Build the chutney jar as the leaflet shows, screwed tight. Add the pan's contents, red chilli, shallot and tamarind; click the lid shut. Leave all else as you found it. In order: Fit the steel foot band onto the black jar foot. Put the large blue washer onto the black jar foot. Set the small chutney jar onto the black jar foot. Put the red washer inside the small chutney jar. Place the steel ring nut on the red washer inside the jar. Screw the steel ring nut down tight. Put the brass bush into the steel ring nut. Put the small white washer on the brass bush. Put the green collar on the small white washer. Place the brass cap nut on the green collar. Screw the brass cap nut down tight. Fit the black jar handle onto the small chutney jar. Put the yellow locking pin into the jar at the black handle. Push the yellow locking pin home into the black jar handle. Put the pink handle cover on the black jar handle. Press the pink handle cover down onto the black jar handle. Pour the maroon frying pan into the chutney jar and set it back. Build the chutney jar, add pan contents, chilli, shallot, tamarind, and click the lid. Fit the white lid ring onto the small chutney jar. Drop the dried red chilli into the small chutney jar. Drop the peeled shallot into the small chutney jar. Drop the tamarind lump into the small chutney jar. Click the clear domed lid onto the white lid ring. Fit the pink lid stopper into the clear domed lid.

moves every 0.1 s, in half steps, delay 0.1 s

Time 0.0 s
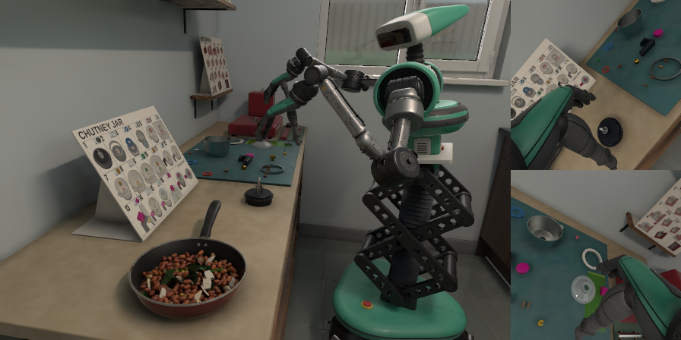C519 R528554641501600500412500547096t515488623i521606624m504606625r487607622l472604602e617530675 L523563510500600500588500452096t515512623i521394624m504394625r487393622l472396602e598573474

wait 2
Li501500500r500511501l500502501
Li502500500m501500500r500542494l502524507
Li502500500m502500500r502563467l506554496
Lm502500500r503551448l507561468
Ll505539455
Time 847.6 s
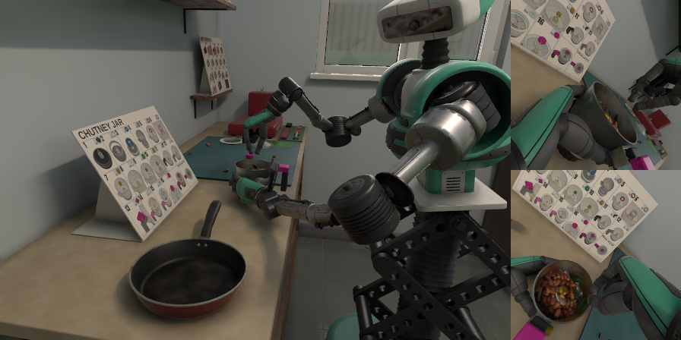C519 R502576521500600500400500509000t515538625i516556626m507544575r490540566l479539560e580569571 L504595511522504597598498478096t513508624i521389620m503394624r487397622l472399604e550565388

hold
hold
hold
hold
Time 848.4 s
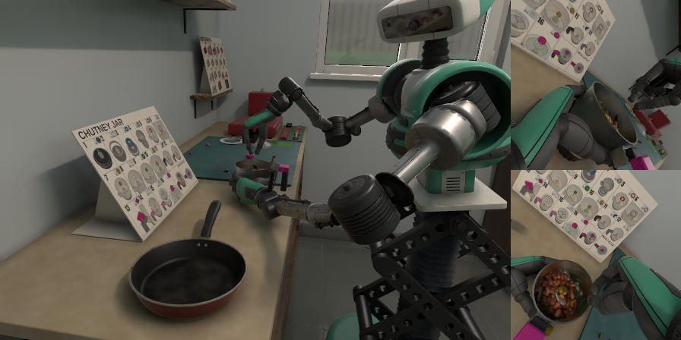C519 R502576521500600500400500509000t515538625i516556626m507544575r490540566l479539560e580569571 L504595511522504597598498478096t513508624i521389620m503394624r487397622l472399604e550565388

hold
hold
hold
hold
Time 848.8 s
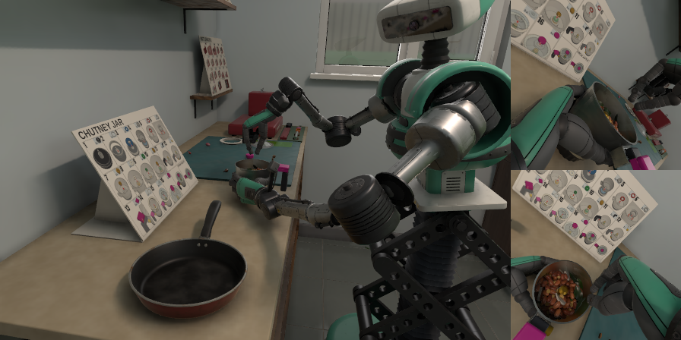C519 R502576521500600500400500509000t515538625i516556626m507544575r490540566l479539560e580569571 L504595511522504597598498478096t513508624i521389620m503394624r487397622l472399604e550565388

hold
hold
hold
hold
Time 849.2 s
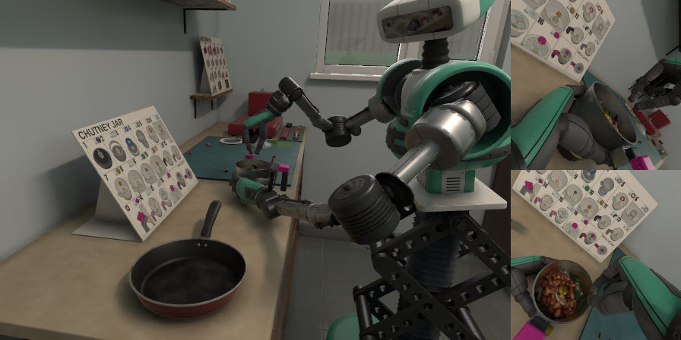C519 R502576521500600500400500509000t515538625i516556626m507544575r490540566l479539560e580569571 L504595511522504597598498478096t513508624i521389620m503394624r487397622l472399604e550565388

hold
hold
hold
hold
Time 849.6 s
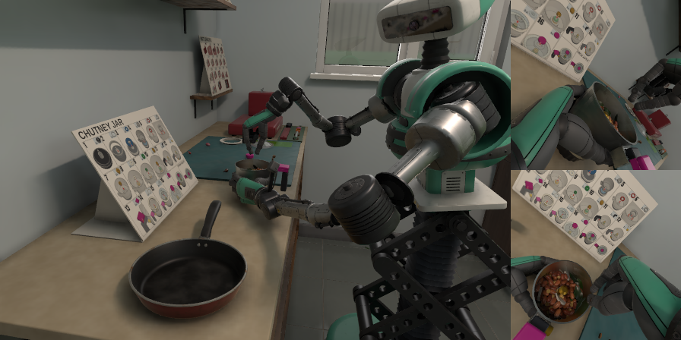C519 R502576521500600500400500509000t515538625i516556626m507544575r490540566l479539560e580569571 L504595511522504597598498478096t513508624i521389620m503394624r487397622l472399604e550565388

hold
hold
hold
hold
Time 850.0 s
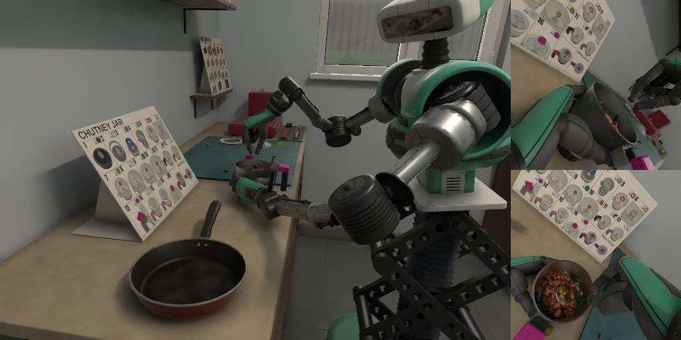C519 R502576521500600500400500509000t515538625i516556626m507544575r490540566l479539560e580569571 L504595511522504597598498478096t513508624i521389620m503394624r487397622l472399604e550565388

hold
hold
hold
hold
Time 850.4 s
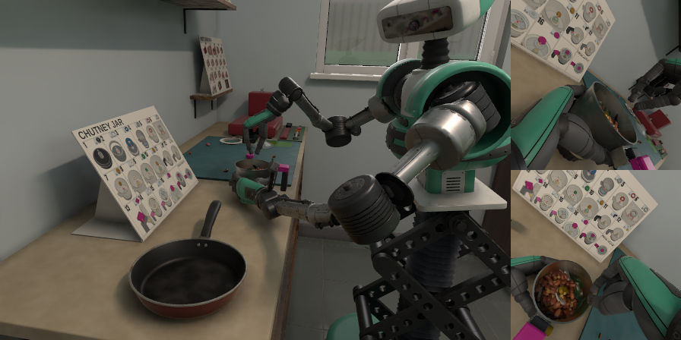C519 R502576521500600500400500509000t515538625i516556626m507544575r490540566l479539560e580569571 L504595511522504597598498478096t513508624i521389620m503394624r487397622l472399604e550565388

hold
hold
hold
hold
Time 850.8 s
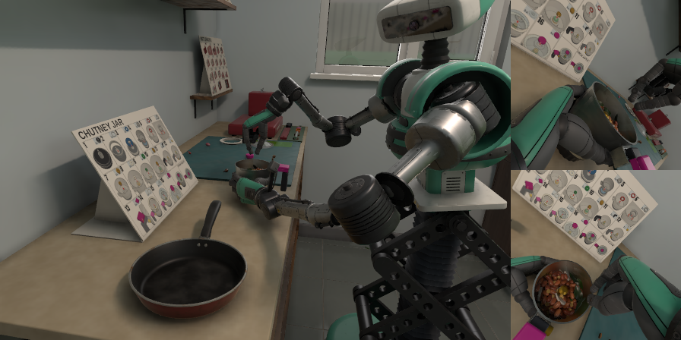C519 R502576521500600500400500509000t515538625i516556626m507544575r490540566l479539560e580569571 L504595511522504597598498478096t513508624i521389620m503394624r487397622l472399604e550565388

hold
hold
hold
hold
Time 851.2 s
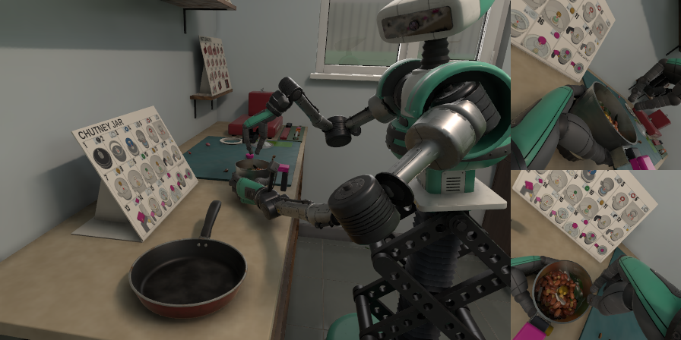C519 R502576521500600500400500509000t515538625i516556626m507544575r490540566l479539560e580569571 L504595511522504597598498478096t513508624i521389620m503394624r487397622l472399604e550565388

hold
hold
hold
hold
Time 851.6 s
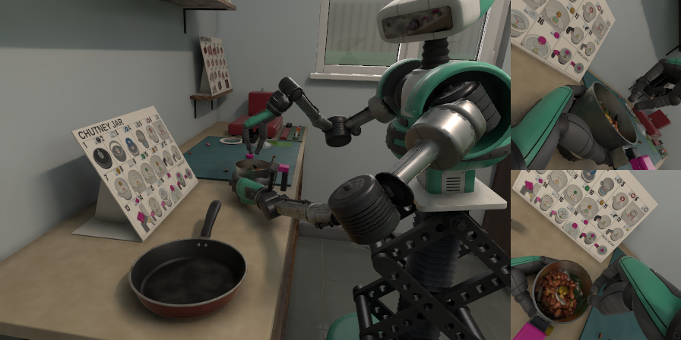C519 R502576521500600500400500509000t515538625i516556626m507544575r490540566l479539560e580569571 L504595511522504597598498478096t513508624i521389620m503394624r487397622l472399604e550565388

hold
hold
hold
hold
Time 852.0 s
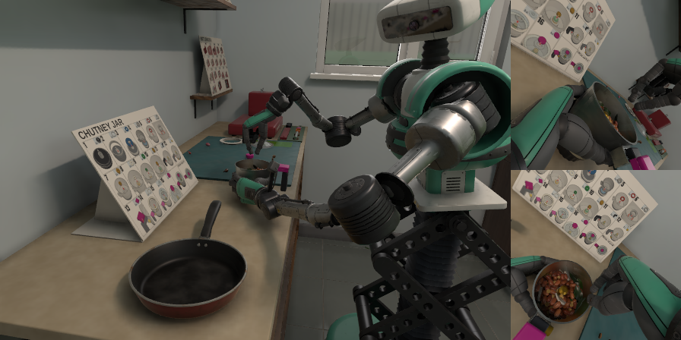C519 R502576521500600500400500509000t515538625i516556626m507544575r490540566l479539560e580569571 L504595511522504597598498478096t513508624i521389620m503394624r487397622l472399604e550565388

hold
hold
hold
hold
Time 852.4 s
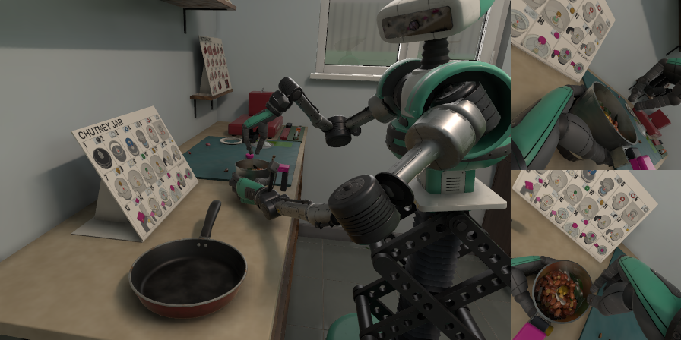C519 R502576521500600500400500509000t515538625i516556626m507544575r490540566l479539560e580569571 L504595511522504597598498478096t513508624i521389620m503394624r487397622l472399604e550565388

hold
hold
hold
hold
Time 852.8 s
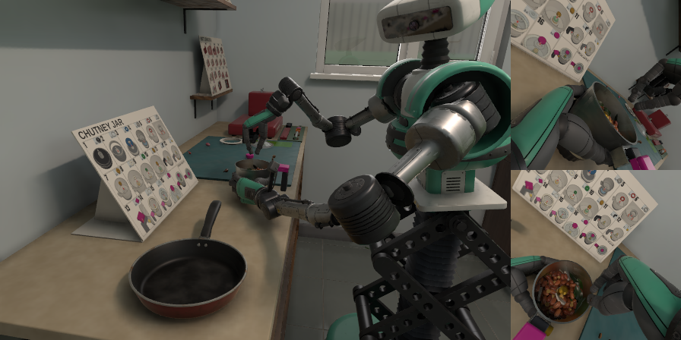C519 R502576521500600500400500509000t515538625i516556626m507544575r490540566l479539560e580569571 L504595511522504597598498478096t513508624i521389620m503394624r487397622l472399604e550565388

hold
hold
hold
hold
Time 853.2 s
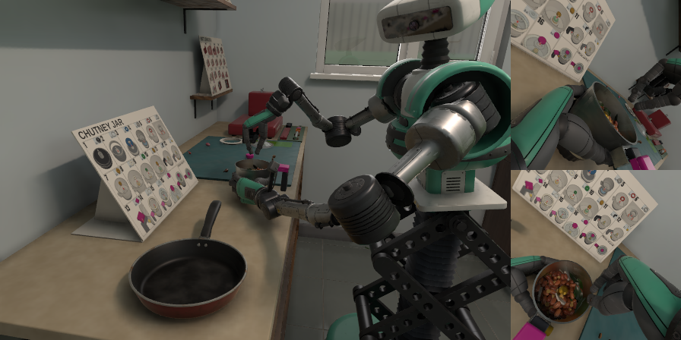C519 R502576521500600500400500509000t515538625i516556626m507544575r490540566l479539560e580569571 L504595511522504597598498478096t513508624i521389620m503394624r487397622l472399604e550565388

hold
hold
hold
hold
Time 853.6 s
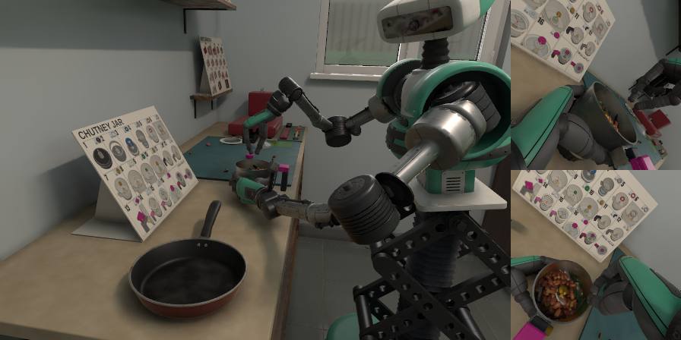C519 R502576521500600500400500509000t515538625i516556626m507544575r490540566l479539560e580569571 L504595511522504597598498478096t513508624i521389620m503394624r487397622l472399604e550565388

hold
hold
hold
hold
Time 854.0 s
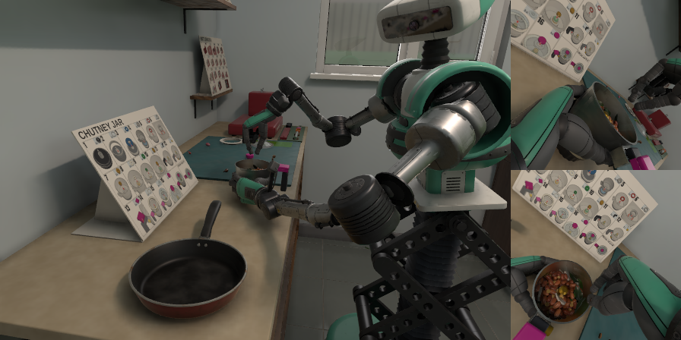C519 R502576521500600500400500509000t515538625i516556626m507544575r490540566l479539560e580569571 L504595511522504597598498478096t513508624i521389620m503394624r487397622l472399604e550565388

hold
hold
hold
hold
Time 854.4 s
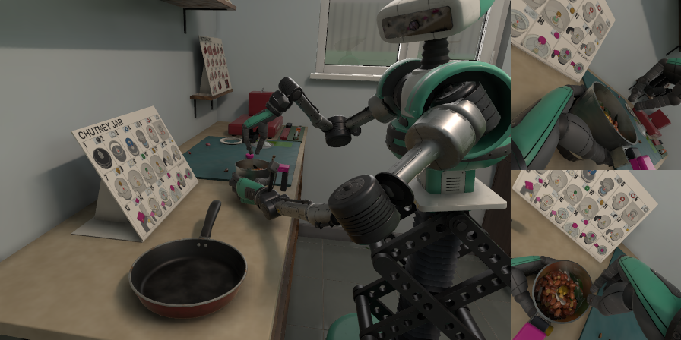C519 R502576521500600500400500509000t515538625i516556626m507544575r490540566l479539560e580569571 L504595511522504597598498478096t513508624i521389620m503394624r487397622l472399604e550565388

hold
hold
hold
Rt500493501i500508502m499500505
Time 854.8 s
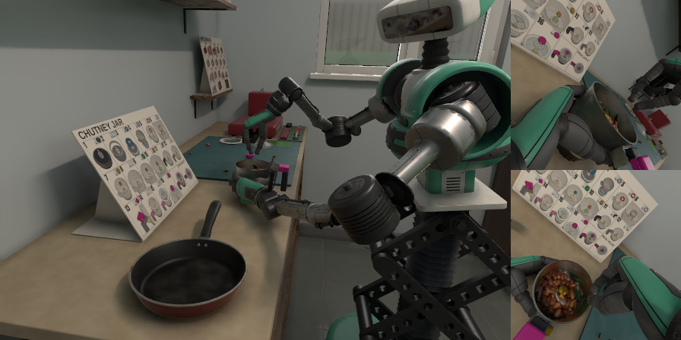C519 R502576521500600500400500509000t515538625i516556626m507544575r490540566l479539560e580569571 L504595511522504597598498478096t513508624i521389620m503394624r487397622l472399604e550565388

Rt500478503i501525503m499502523
Rt500462501i504538501m498525543
Rt500459497i506537497m500557543
Rt500470495i506526495m499559525
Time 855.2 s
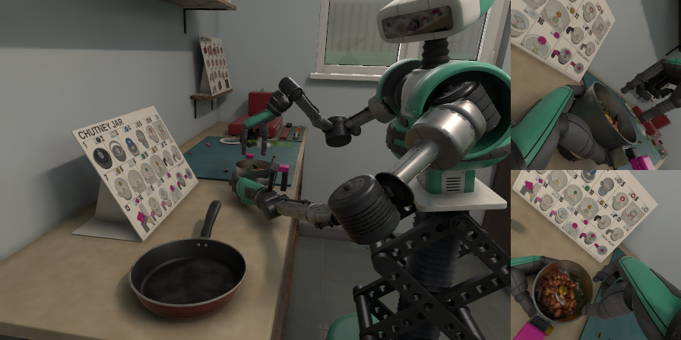C519 R502576521500600500400500509046t515510627i518587629m504555610r490540566l479539560e580569571 L504595511522504597598498478096t513508624i521389620m503394624r487397622l472399604e550565388

Ri504513496m502533506
Rm501514499
hold
Ri501504499
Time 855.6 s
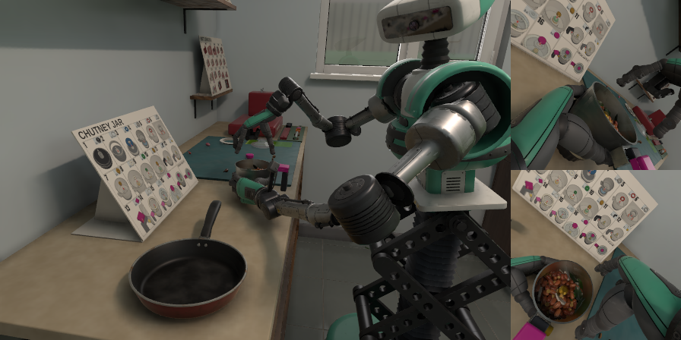C519 R502576521500600500400500509096t515488623i523602626m506603625r490540566l479539560e580569571 L504595511522504597598498478096t513508624i521389620m503394624r487397622l472399604e550565388

R504498504t500510502i501499500m501494500 L500500500t502468503i499516505m501514501r501503500
R511494515t500515502i501493500m501488500 L500502498t502482503i499510504m501507500r501498499l500496498
R518492527500502500500t500516501i500490500m500487500 L500502498t501502499i500502501m501497498r501491496l500491494
R519494533t500512500i500493499m500487500 L500502498t501513494i500498499m501492496r501489496l501492495
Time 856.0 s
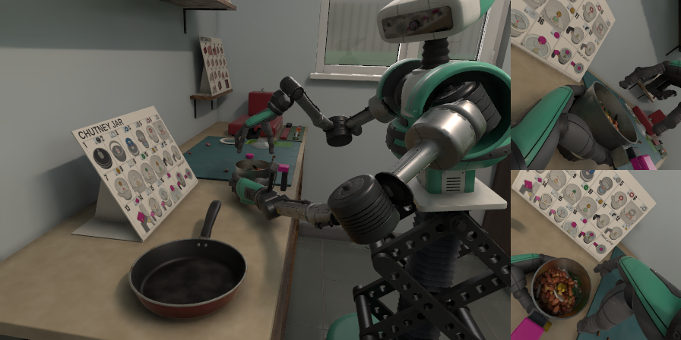C519 R504576523500600500400500509082t515499625i524596627m507597625r490540566l479539560e581569572 L504595511522504597597498478096t514508624i521387620m503393624r487396621l472397603e550565388

R519494535500502500500t500511500i500492499m500488500 Lt501514494i499498499m501491496r500490496
R517494535500502500500t500513500i500489500m500488500 Lt501513493l500496497
R521492538500504500500t500514500i500489500m500488500 Lt500504497m500498499l499496497
R528490554500504498500t500511500i500488500m500488500 Lt499500500
